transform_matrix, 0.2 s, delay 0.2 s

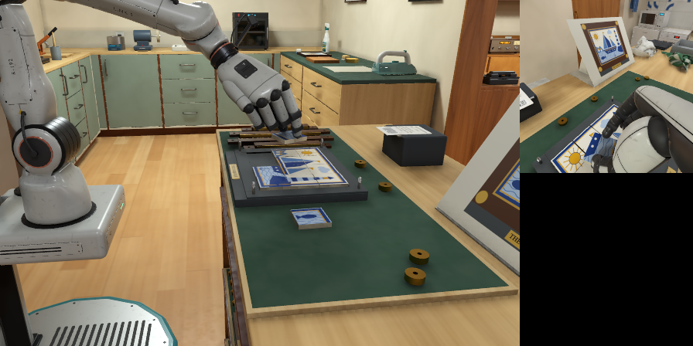R 611 -103 108, 47 20 -86, 39 -92 -1, 19, tips 21 39 176, 21 94 178, 9 64 89, -14 61 80, -31 60 72. Base. Camera 428 -999 346, 12 93 -36, 99 -13 1
matrix: 0.792 0.387 0.472 0.611 0.328 -0.922 0.204 -0.103 0.515 -0.007 -0.857 0.108; gripper: 0.019; thumb: 0.021 0.039 0.176; index: 0.021 0.094 0.178; middle: 0.009 0.064 0.089; ring: -0.014 0.061 0.080; little: -0.031 0.060 0.072
base: 0.000 0.000 0.000

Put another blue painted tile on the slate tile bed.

matrix: 0.862 0.052 0.504 0.561 0.041 -0.999 0.033 -0.111 0.505 -0.008 -0.863 0.097; gripper: 0.004; thumb: 0.024 0.067 0.167; index: 0.025 0.066 0.169; middle: 0.009 0.063 0.089; ring: -0.015 0.061 0.080
